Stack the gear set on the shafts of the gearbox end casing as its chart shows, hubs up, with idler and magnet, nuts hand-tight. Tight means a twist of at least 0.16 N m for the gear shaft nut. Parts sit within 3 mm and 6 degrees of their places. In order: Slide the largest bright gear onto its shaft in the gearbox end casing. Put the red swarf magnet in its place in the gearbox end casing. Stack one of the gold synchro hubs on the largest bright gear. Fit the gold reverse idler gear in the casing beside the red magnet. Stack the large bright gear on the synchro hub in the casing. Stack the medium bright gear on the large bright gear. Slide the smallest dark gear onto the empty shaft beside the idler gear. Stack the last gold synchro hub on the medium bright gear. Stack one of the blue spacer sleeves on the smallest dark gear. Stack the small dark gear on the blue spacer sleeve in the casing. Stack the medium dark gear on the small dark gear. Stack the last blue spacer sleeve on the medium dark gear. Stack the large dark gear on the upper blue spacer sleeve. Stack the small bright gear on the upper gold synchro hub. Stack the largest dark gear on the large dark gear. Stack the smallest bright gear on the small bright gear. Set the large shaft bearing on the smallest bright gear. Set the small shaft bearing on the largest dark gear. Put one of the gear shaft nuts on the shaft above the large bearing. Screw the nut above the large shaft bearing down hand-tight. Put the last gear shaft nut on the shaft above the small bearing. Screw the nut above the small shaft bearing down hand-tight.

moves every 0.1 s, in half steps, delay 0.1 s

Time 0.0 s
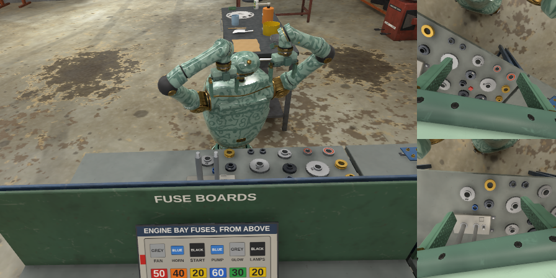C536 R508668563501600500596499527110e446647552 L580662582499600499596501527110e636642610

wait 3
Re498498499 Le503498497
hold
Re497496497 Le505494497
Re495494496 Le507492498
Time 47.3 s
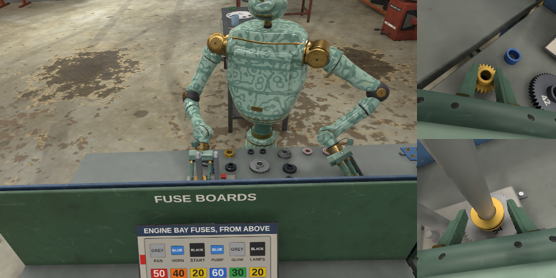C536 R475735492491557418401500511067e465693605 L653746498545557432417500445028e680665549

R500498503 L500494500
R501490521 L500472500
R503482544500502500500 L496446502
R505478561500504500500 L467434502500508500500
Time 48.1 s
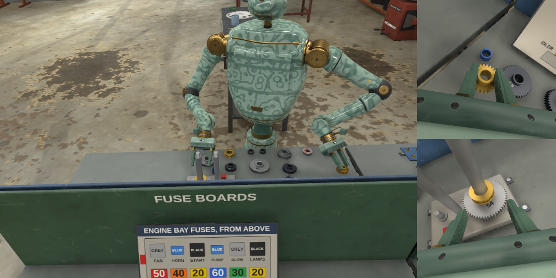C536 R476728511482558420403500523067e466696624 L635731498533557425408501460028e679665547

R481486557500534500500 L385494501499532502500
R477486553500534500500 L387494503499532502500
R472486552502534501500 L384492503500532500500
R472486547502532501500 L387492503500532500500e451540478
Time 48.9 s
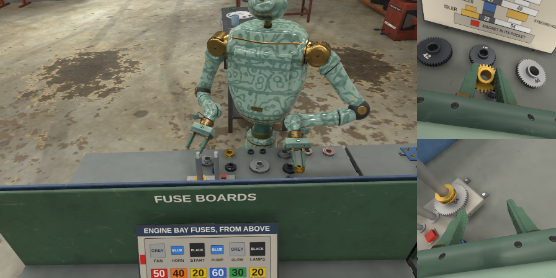C536 R467723531451558435420500560067e481702636 L584729499495557418400501506028e657685541

L384494506502532501500
L386496507500532500500
L386498507500534500500e435508462
L386498507500534503500e434502461
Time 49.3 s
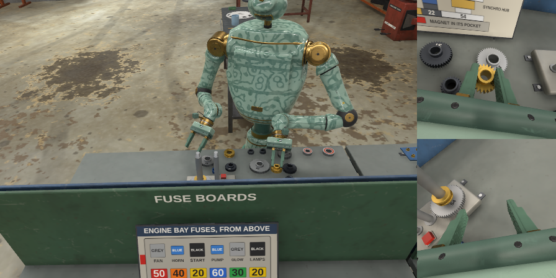C536 R466722531450558435421500561067e481702636 L559728500476557422405501530028e643689534

L388498507502532501500e433500465
L390500508500532500500e430496468
L389502509500532500500e429492470
L394502509502530501500e432490473
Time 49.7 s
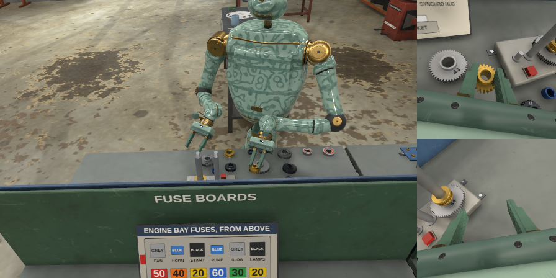C536 R466722531450558435421500561067e481702636 L537729501460557428413501549028e631689529

L407502509502526501500e438488475
L427502507502520501500
L451502503500514500500
L476500504500508500500
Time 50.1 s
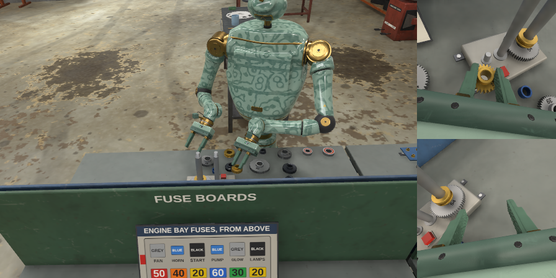C536 R466723531450558435421500561067e481702636 L518729502449558436422501563028e617687524

L493500502
hold
hold
L490498484
L478500464500500503500
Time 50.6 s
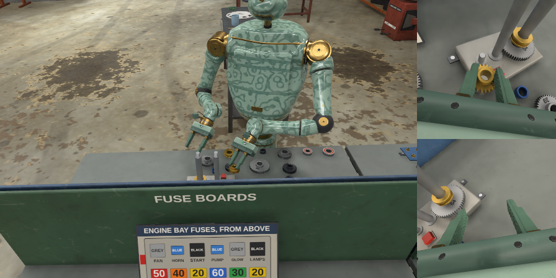C536 R466722531450558435421500561067e481702636 L516730503447558438424501565028e615687523

L470500452
L468502448
L475508458
L483516473
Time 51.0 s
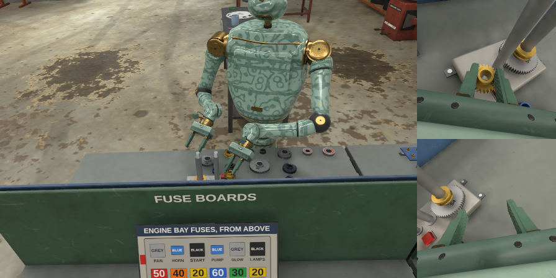C536 R466723531450558435421500561067e481702636 L510730493447557438424500565028e609683521

L492520488
L498520496
L502512501
hold
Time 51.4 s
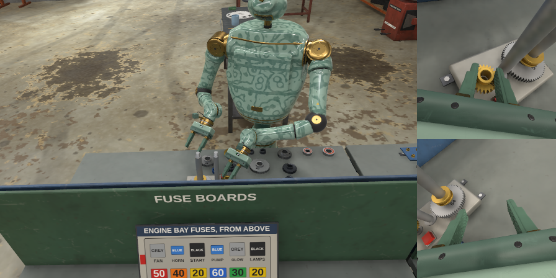C536 R466722531450558435421500561067e481702636 L507735489447557438424500565028e606683521

L502500501
hold
L502500501
L502508501
L502516501
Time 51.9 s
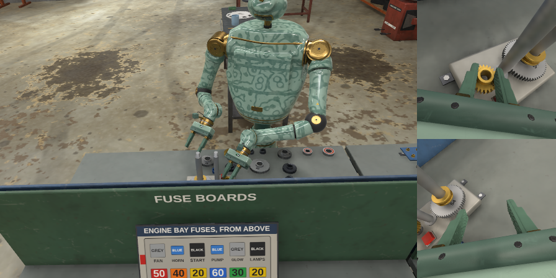C536 R466722531450558435421500561067e481702636 L508736489447557438424500565028e606683521

L499518502
L500516500
hold
L500502500
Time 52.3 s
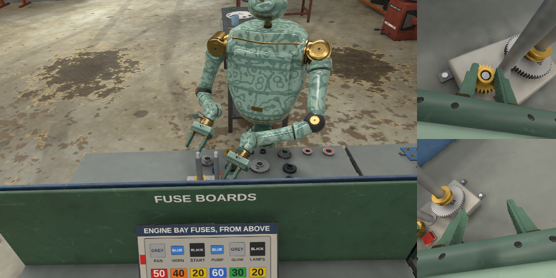C536 R466722531450558435421500561067e481702636 L508739489447557438424500565028e605684522

hold
hold
R500498500500500500493 L500502500500500500520
hold
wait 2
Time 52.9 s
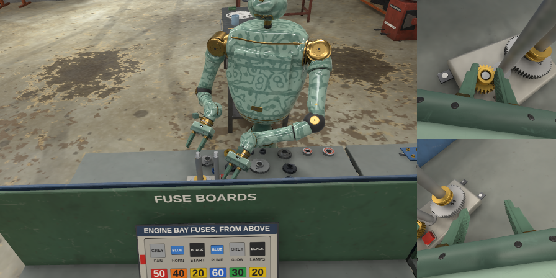C536 R466722531450558435421500561060e481702636 L508739489446557437424500565028e605684522

hold
hold
R516502500498494499500 L508494509
R542506496498482499500 L522482526
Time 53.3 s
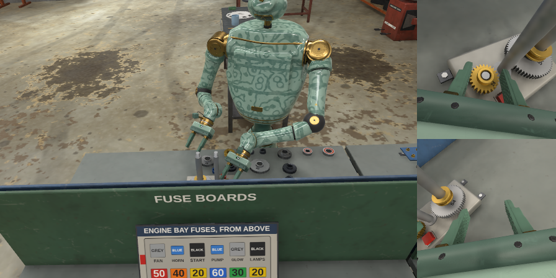C536 R466722531450558435421500561060e481702636 L507740489447557438424500565048e605684522

R570512493499470502500 L546474535500498500500
R593514491499460502500 L567474535500494500500
R607516490500454500500 L585482526500490500500
R611518491500452500500 L598490510500486500500
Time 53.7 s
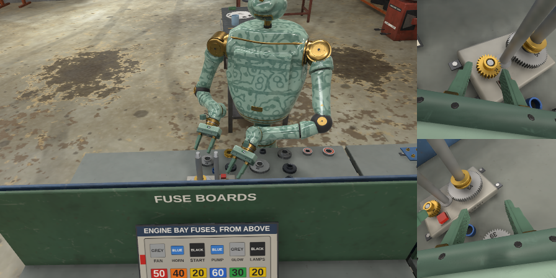C536 R484726529468557424408500539060e477700638 L519734496448557436422500563048e620687524

R611518491498452499500 L604496500500482500500
R613518492498450499500e482494480 L607498500500480500500e581494515
R612518493500450500500e486496473 L607500500500482500500
R613518495500450500500 L608502501498482499500
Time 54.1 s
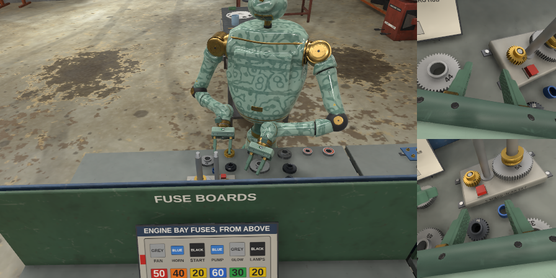C536 R508730527497557418400500503060e474699633 L542733497457557430415499552048e638685527

R612518496498452499500 L607506500498480499500
R612518496498452499500 L607512500500480500500
R606516497500452500500 L601516500500482500500
R597516499500456500500 L592522501500484500500
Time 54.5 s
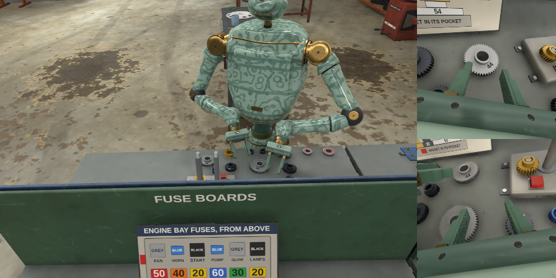C536 R530734526522557421404499472060e473699625 L563734497466557426409500542048e650682531

R581512499501464498500 L577522501500486500500
R561508501501472498500e503496456 L554518500498490499500
R538504501500482500500 L534512500498492499500
R516502500500492500500
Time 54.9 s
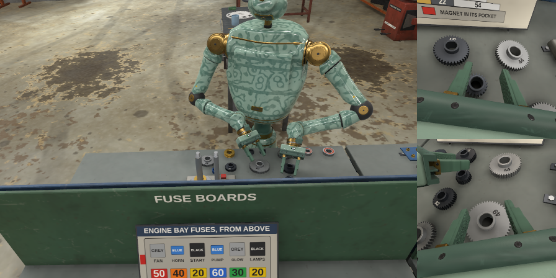C536 R547738526543558430415500448060e472698613 L579739497473557422405500533048e660679535

R503500500
L500500500
hold
R500510500
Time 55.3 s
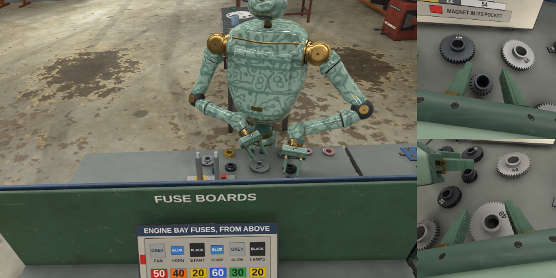C536 R549738526545558432417500445060e472698611 L581739497475557422405500531048e661679536

R497530500
R497540500
R499540502
R499528502
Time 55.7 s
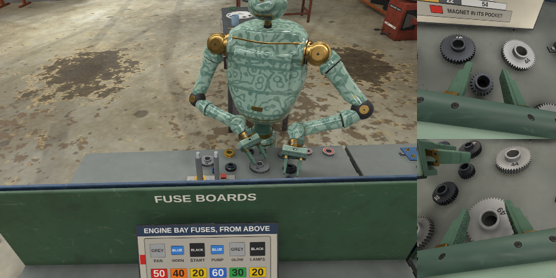C536 R549744526545558432417500445060e473699612 L581739497475557422405500531048e661679536

R499512502
hold
hold
R500498500498500499460
